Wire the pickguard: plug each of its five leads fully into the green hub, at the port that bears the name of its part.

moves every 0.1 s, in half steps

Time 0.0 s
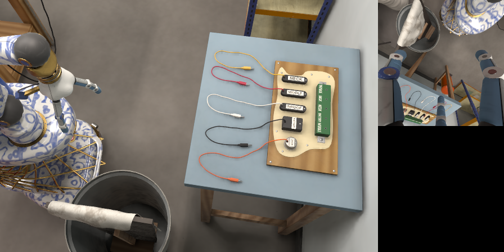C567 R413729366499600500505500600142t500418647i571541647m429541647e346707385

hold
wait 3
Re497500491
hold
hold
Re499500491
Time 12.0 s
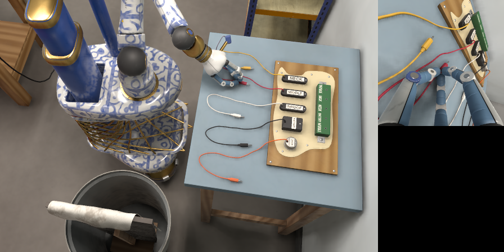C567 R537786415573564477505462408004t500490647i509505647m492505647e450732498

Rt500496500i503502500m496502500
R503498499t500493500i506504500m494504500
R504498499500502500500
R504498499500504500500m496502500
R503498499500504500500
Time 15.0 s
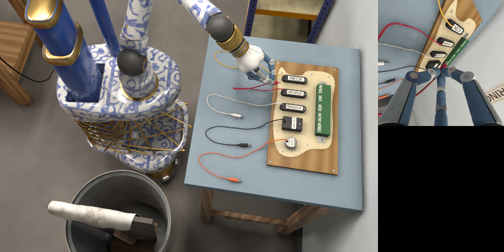C567 R562758397565571473573432497002t500490646i507504645m492505646e463718474

R566478449445440529500
R569484448445442529500
R571488449445440529500e561504433
R571494449446438531500e573518441
R571500449448438532500
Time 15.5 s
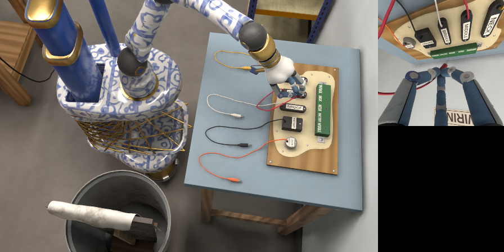C567 R581755384560575472569471567002t500490646i507504645m492505646e479717454

R571506449450438533500
R567512452453440529500m501498499
R554516460461450524500
R539518470472462516500e560546477
R531518474479470514500e581576502
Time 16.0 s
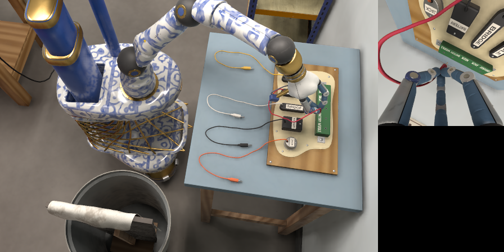C567 R595757372556578471532512594002t500490646i507504645m491505646e498727441

R525514487484478510500e586590514
R515506498492488504500e551560512
Re517522505
hold
R500500500
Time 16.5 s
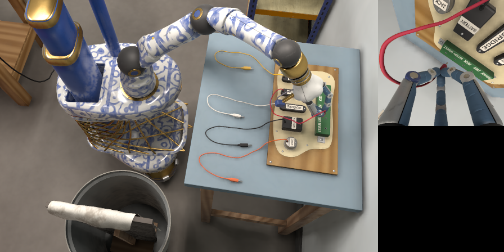C567 R597758371555578471525518595002t500490646i507504645m491505646e509740443

hold
R499500502
R501500503
R503498505 B500500498
R503500509500498500500 B500500496
R505500512 B500500494
